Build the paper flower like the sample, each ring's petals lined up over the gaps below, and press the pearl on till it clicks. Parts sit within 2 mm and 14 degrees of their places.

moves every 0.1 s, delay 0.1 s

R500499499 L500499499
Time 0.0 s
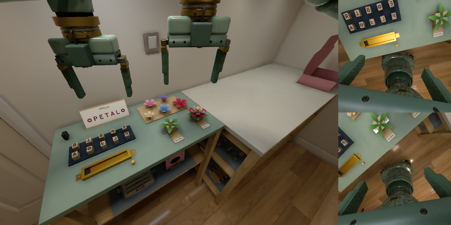C539 R513533325500600501600500506110e581496303 L459539320500600501600500507110e409499270

B501499502
B503498506
L500500500 B506496512
B510494519
B513492525
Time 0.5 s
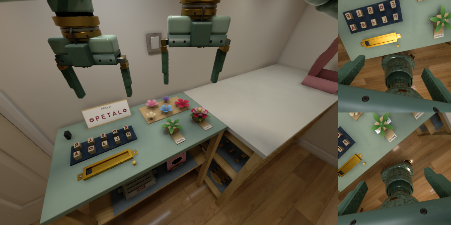C539 R513533325500600501600500506110e580496304 L459539320500600501600500507110e409499270

B515490530
R500500500 B517489534
B520488538
B521487541
B522487543
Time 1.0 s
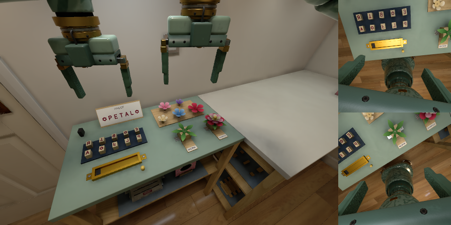C539 R513533325500600501600500506110e581496303 L459539320500600501600500507110e409499270

B523487544
B523486544
B522486543
B521487541
B520488539
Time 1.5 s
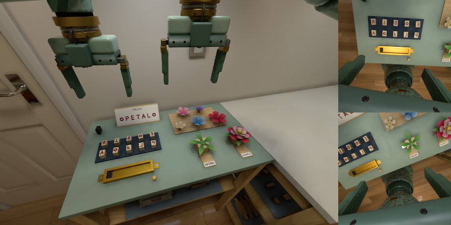C539 R513533325500600501600500506110e580496303 L459539320500600501600500507110e409499270

B518489535
B515491530
B512492525
B510494519
B507496513
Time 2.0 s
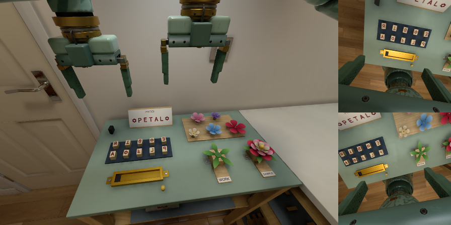C539 R513533325500600501600500506110e580496303 L459539320500600501600500507110e409499270

B503498507
hold
hold
hold
hold
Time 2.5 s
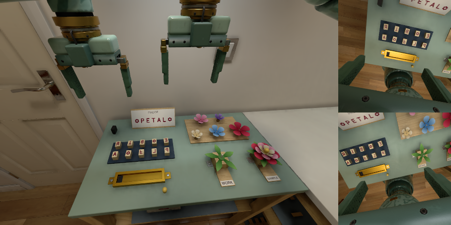C539 R513533325500600501600500506110e580496303 L459539320500600501600500507110e409499270

R510508504500502500500 L499500499
R521516507500504500500 L498499498
R532524511500505500500 L498499498
R537529515500507500500 L496499497
R540532516500508500500 L494499496
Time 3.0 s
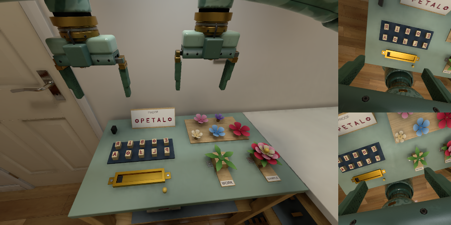C539 R525543330500600501600500498110e591503303 L458539320500600501600500507110e408499269

R540532515500507500500 L493499495
R540532515500507500500 L492500495
R539531516500507500500 L491500495
R539531516500508500500 L490500494
R540532516500508499500 L490499494
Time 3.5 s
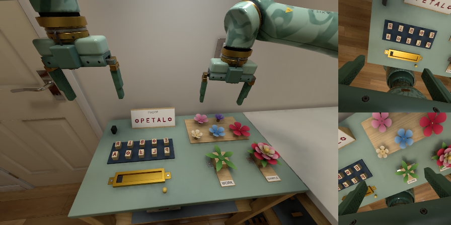C539 R547560339499600500599501485110e607515299 L454539317500600501600500507110e404499266

R540532515500507499500 L490499494
R540532516500507500500 L490499494
R540531516500508500500 L490500494
R540531516500508500500 L490500495
R539532516501507500500 L491499495
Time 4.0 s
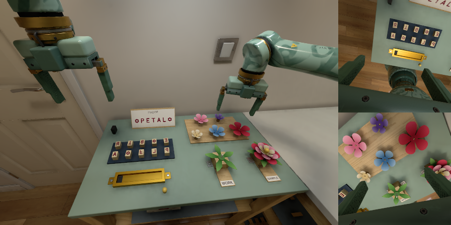C539 R568577348500600500596500471110e617525293 L448539314500600501600500507110e399499263

R538534515501507500500 L492499495
R533538513500508499500 L494499496
R525541510500508499500 L495500496
R514538506501506500500 L496500497
R505530502501504500500 L497499498
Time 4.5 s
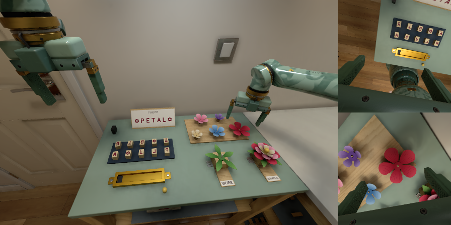C539 R584598354500600500591500459110e620534291 L445539312500600501600500507110e396500261

R500516500
R499505500
hold
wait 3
R499499499
R499498499
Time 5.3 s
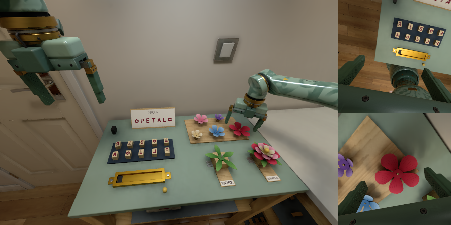C539 R584602354500600500591500457110e620535292 L445539312500600501600500507110e396499261

hold
hold
hold
R502506499500501500488
R503513498
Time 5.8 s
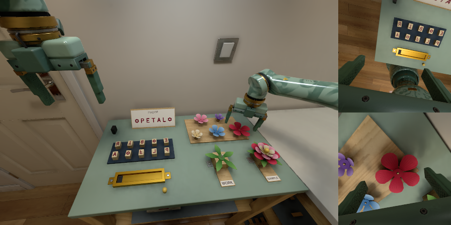C539 R584604354500600500590500457098e620535292 L445539312500600501600500507110e396499261

R502514498
R501511499
R500506500
hold
hold
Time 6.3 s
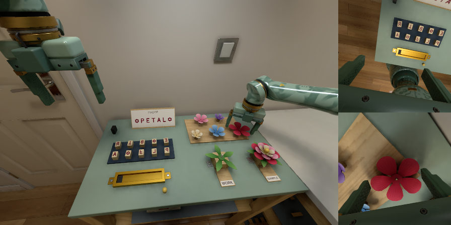C539 R584608353500600500590500457098e620537292 L445539312500600501600500507110e396499261

hold
R500499499500500500497
hold
R500499500500500500497
hold
R500500500500500500497
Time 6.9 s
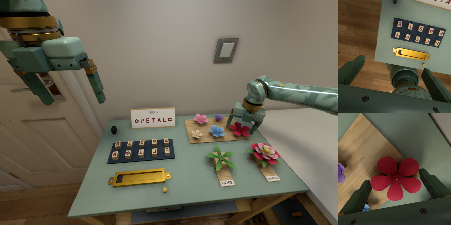C539 R584608353500600500590500457092e620537292 L445539312500600501600500507110e396499261

hold
R500499499500500500497
R500499499
hold
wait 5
R500490500
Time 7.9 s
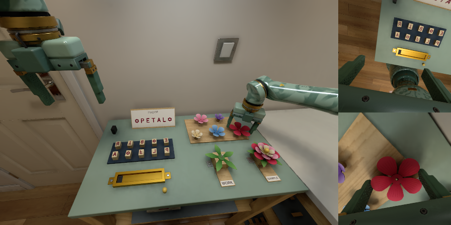C539 R584608353500600500590500457088e620537292 L445539312500600501600500507110e396499261

R500480499500501500500
R497467495500504500500
R491460490500506500500
R480469478500508500500
R470484467500510500500
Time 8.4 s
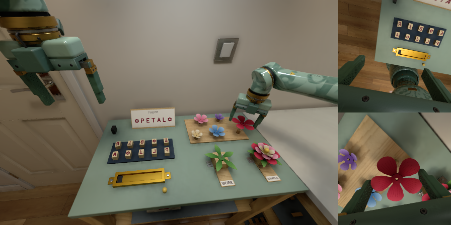C539 R580593349500600500586500449088e622533289 L445539312500600501600500507110e396499261

R465494461499511499500
R464498460499510500500
R463500459499510500500e497497503
R463501459499510500500
R463502459499510500500
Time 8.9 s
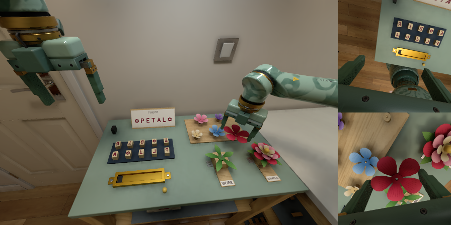C539 R561591328501600501575500434088e622532289 L445539312500600501600500507110e396499261

R465505461500510500500
R475512471500508500500
R485518483499505501500
R494514493
hold
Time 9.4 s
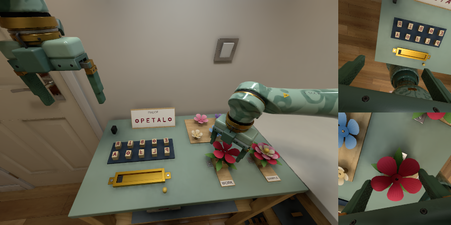C539 R550597316500600500567500425088e618534293 L445539312500600501600500507110e396499261

hold
hold
R497501498500501500500
R496503498500502500500
R497503498
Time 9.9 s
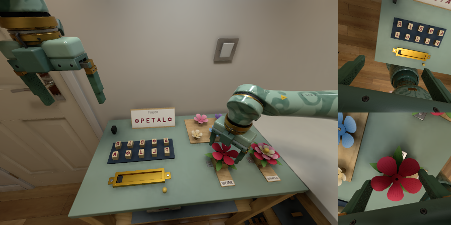C539 R549598316500600500566500425088e618535294 L445539312500600501600500507110e396499261

hold
R500502499
R500504500
R500506500
R500508500
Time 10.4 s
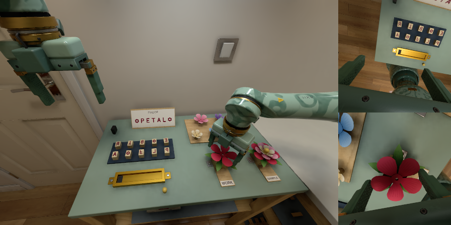C539 R549600315500600500565500424088e618536294 L445539312500600501600500507110e396499261

R500509500
R500508499
R500504499
hold
R500500500
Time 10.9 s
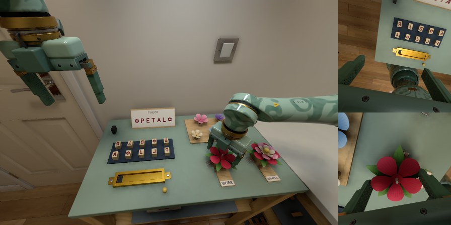C539 R548603316500600500565500424088e617537295 L445539312500600501600500507110e396499261

hold
hold
hold
R500499499500500500508
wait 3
R501494500
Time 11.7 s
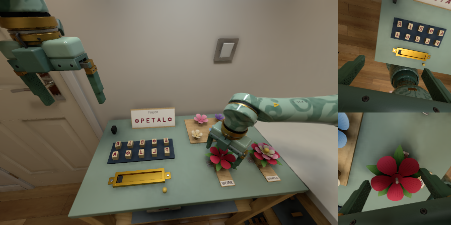C539 R548603315500600500565500424096e617537295 L445539312500600501600500507110e396499261

R501484500
R499475508500499500500
R497472522500496500500
R495479537500493500500
R494491547500492500500
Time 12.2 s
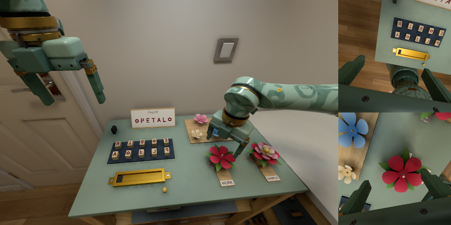C539 R548593324500600500569500428096e615532297 L445539312500600501600500507110e396499261

R494499552500493500500e478493519
R494502553501493500500e476494519
R494501554501492500500
R495502553501492500500
R494504554501493500500
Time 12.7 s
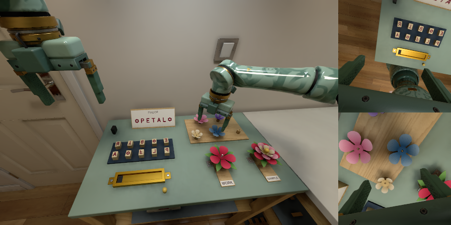C539 R545593352500600499579499438096e601530308 L445539312500600501600500507110e396499261

R494506553501493500500
R495512542502493500500
R498520524502495500500
R500520509501497500500
R501511502
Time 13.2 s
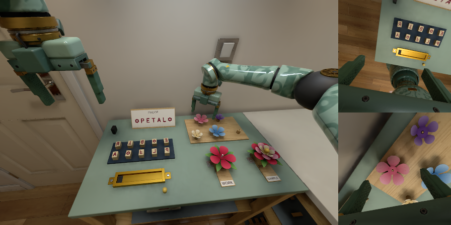C539 R543600370500600499584499447096e588534314 L445539312500600501600500507110e396499261

hold
hold
hold
R500500500
R500501500500500500484
R499506499500501500500
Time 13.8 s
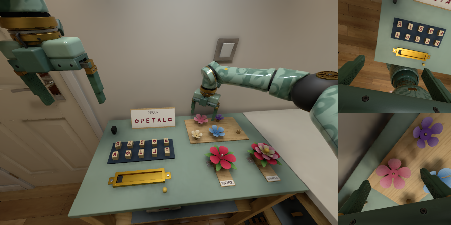C539 R543601370500600500585500447090e588534314 L445539312500600501600500507110e396499261

R499511499
R499512499
R500510500
R500506499
hold
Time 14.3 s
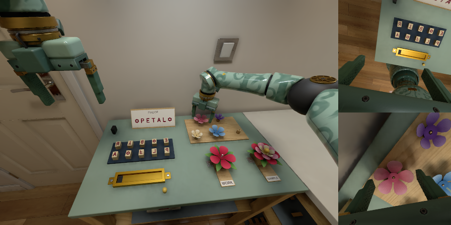C539 R542607370500600499584500446080e587537315 L445539312500600501600500507110e396499261

hold
hold
R500499500501500500497
R500499500501500500496
hold
R500499499500500500497
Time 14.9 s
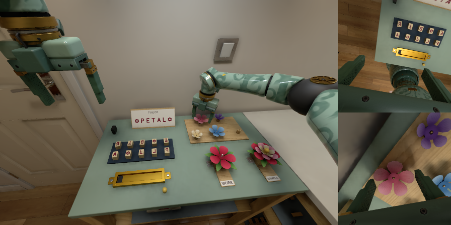C539 R542607370500600500584500446076e588537315 L445539312500600501600500507110e396499261

hold
R500500499500500500497
hold
hold
R500500500
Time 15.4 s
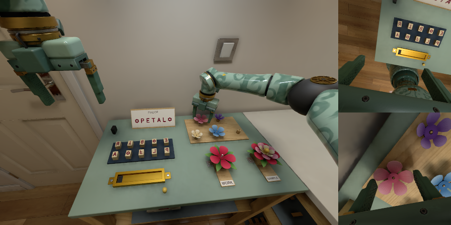C539 R542607370500600500584500446070e588537315 L445539312500600501600500507110e396499261

R500500500500500500497
R500499500500500500496
R500499499500500500509
R500499499500500500497
R500499500500500500496
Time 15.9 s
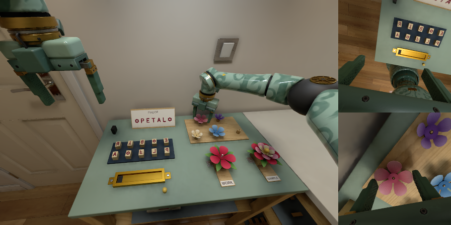C539 R542607370500600500584500446068e588537315 L445539312500600501600500507110e396499261

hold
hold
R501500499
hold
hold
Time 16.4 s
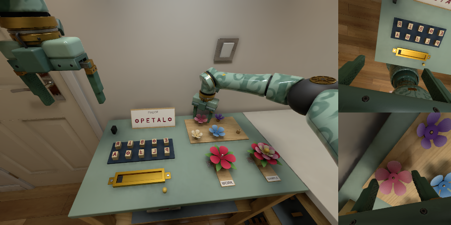C539 R542607370500600500584500446064e588537315 L445539312500600501600500507110e396499261

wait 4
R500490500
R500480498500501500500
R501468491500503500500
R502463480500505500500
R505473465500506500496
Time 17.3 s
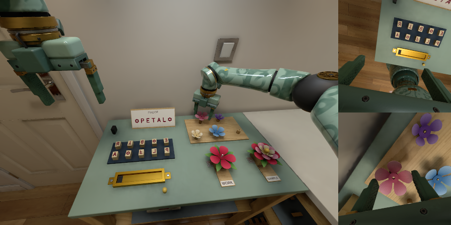C539 R543597368500600500583500444065e592531312 L445539312500600501600500507110e396499261

R507488451499507500509
R508497445499507500509
R508500444499507500500
R507500444499507500500
R507500443499508500500
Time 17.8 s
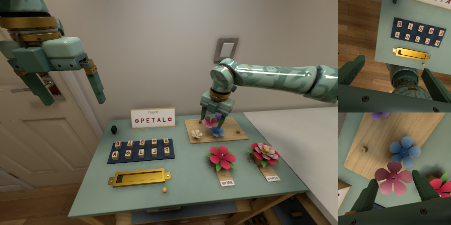C539 R546592342500600501575501434066e609530302 L445539312500600501600500507110e396500261

R508501443499508500500
R508503446498507500500
R506507458498505500500
R503512472499504499500
R501509486
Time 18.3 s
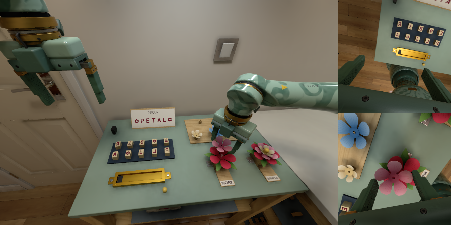C539 R549594316500600500566500425066e618533294 L445539312500600501600500507110e396500261

hold
R500500499
hold
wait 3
R501500500
hold
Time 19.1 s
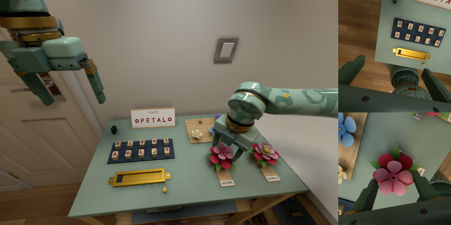C539 R550595315500600500566500425066e619534293 L445539312500600501600500507110e396499261

hold
R500500499
hold
R500501499
R499502498500499500500
R499504497
R500505498
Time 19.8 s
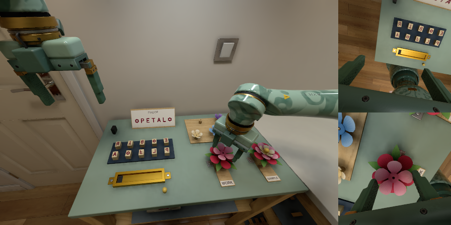C539 R549597314500600500566500425066e618534293 L445539312500600501600500507110e396499261

R500507499
R500510500
R500510500
hold
hold
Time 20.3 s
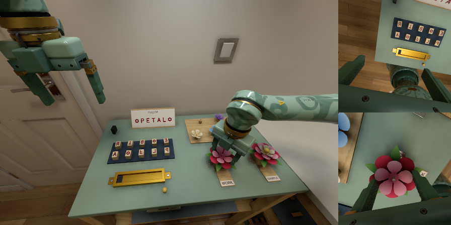C539 R549601314500600500566500425066e618536294 L445539312500600501600500507110e396499261

hold
R500500499500500500512
hold
hold
hold
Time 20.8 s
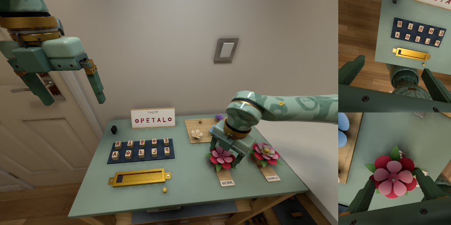C539 R549601314500600500566500425078e618536294 L445539312500600501600500507110e396500261

R500493500
R500482501
R494477510500499500500
R485480526500496500500
R477488539500494500500
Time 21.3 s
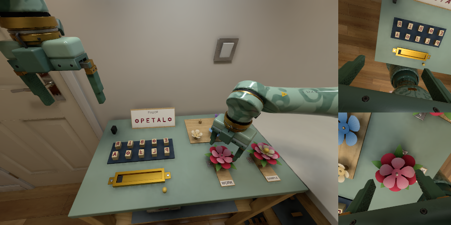C539 R546593320500600500568500427078e615532297 L445539312500600501600500507110e396500261

R474496545500494500500e468492527
R474503547500494501500e465494526
R474507547501494501500
R479513538501494500500
R488522521501496500500
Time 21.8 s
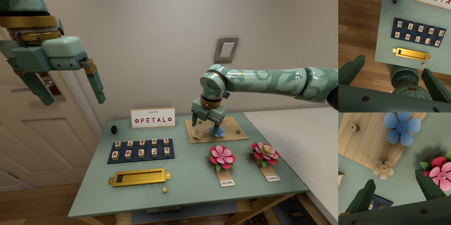C539 R533595343500600499576499435078e597530310 L445539312500600501600500507110e396499261

R496521508501498500500
R500512501501499500500
hold
hold
hold
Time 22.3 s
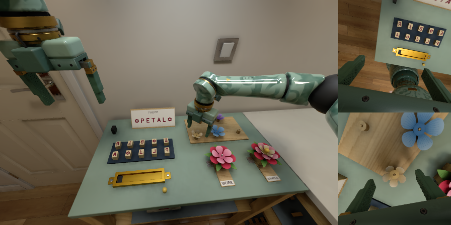C539 R532601345500600500577500437078e595533311 L445539312500600501600500507110e396499261

R499505499500500501480
R497510499500501500500
R497511499
R499509499
R500505499
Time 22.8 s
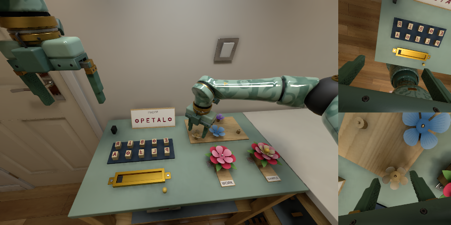C539 R531605344500600500577499436058e594535312 L445539312500600501600500507110e396499261

hold
hold
R500500500500500501497
R500500500500500501496
hold
R500499499500500500497
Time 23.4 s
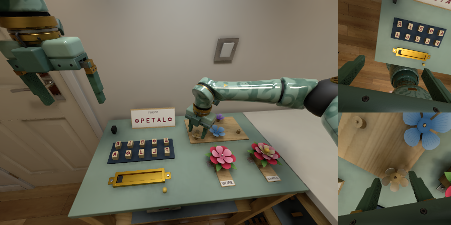C539 R531606344500600500577500436054e595536312 L445539312500600501600500507110e396499261

hold
R500499499500500500497
hold
hold
hold
hold
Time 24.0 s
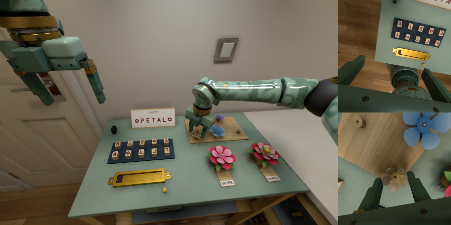C539 R531606344500600500577500436048e595536311 L445539312500600501600500507110e396499261

R500500500501500500497
R500500500501500500496
hold
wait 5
R500490499
R501479498
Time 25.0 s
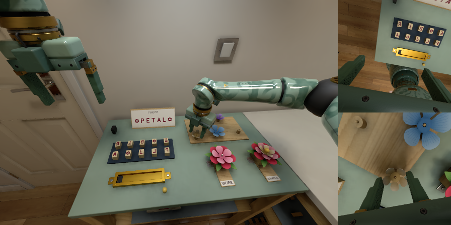C539 R531605344500600500577500436044e595535311 L445539312500600501600500507110e396499261

R506468491500502500500
R512464480499504499500
R520474467499506500500
R526489457500507500500
R529499452500507500500
